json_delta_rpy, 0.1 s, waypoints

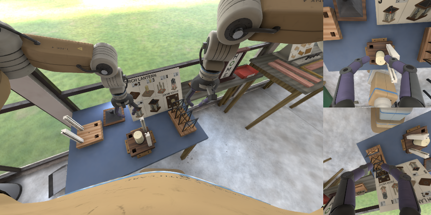R 384 -140 345, 0 0 -100, 0 100 0, 19, tips 0 -18 146, 0 18 146. L 397 185 231, 0 2 -100, 38 -92 -2, 34, tips 0 25 146, 0 -25 146. Base. Camera 92 2 708, 60 2 -80, 3 -100 0

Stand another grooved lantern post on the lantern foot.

{"right": {"position": {"x": -0.2, "y": 0.8, "z": -0.1}, "rotation": {"roll": -0.1, "pitch": -0.1, "yaw": 0.0}, "grip": 0.16, "thumb": {"thumb_x": 0.0, "thumb_y": -0.2, "thumb_z": 0.1}, "index": {"index_x": 0.0, "index_y": 0.4, "index_z": 0.1}}, "left": {"position": {"x": -0.4, "y": 56.3, "z": 2.9}, "rotation": {"roll": 0.0, "pitch": 0.1, "yaw": 0.5}, "thumb": {"thumb_x": 0.0, "thumb_y": 0.4, "thumb_z": -0.2}, "index": {"index_x": 0.0, "index_y": 0.3, "index_z": -0.1}}, "base": {"forward": 0.3, "left": 0.0, "turn_left": 0.0}}
